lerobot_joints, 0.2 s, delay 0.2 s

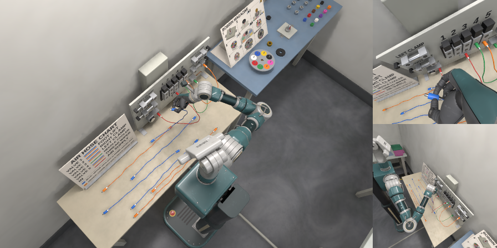R joints -2 65 11 131 81 -77 92, 416 -204 336, 0 82 -58, 71 -41 -58, 1, tips 16 34 106, 19 56 108, 7 45 63, -10 43 56, -22 42 51. Torso joints 783. Base. Camera -30 269 1702, 23 -31 -92, -73 -68 4
{"j1.pos": -1.7, "j2.pos": 64.8, "j3.pos": 11.3, "j4.pos": 130.6, "j5.pos": 81.0, "j6.pos": -77.3, "j7.pos": 92.4, "grip.pos": 1, "thumb_x.pos": 15.9, "thumb_y.pos": 34.4, "thumb_z.pos": 106.5, "index_x.pos": 18.9, "index_y.pos": 56.1, "index_z.pos": 107.7, "middle_x.pos": 6.5, "middle_y.pos": 45.2, "middle_z.pos": 62.5, "ring_x.pos": -10.0, "ring_y.pos": 43.1, "ring_z.pos": 56.0, "little_x.pos": -21.8, "little_y.pos": 41.9, "little_z.pos": 51.0, "t1.pos": 783.0, "forward.pos": 0.0, "left.pos": 0.0, "turn_left.pos": 0.0}

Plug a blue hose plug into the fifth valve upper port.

{"j1.pos": -19.8, "j2.pos": 59.5, "j3.pos": 29.0, "j4.pos": 127.7, "j5.pos": 65.7, "j6.pos": -83.2, "j7.pos": 96.2, "grip.pos": 0, "thumb_x.pos": 18.2, "thumb_y.pos": 49.4, "thumb_z.pos": 98.4, "index_x.pos": 21.5, "index_y.pos": 42.1, "index_z.pos": 98.7, "middle_x.pos": 6.6, "middle_y.pos": 44.4, "middle_z.pos": 62.7, "ring_x.pos": -10.1, "ring_y.pos": 43.3, "ring_z.pos": 55.9, "little_x.pos": -21.3, "little_y.pos": 41.4, "little_z.pos": 51.4, "t1.pos": 782.8, "forward.pos": 0.0, "left.pos": 0.0, "turn_left.pos": 0.0}
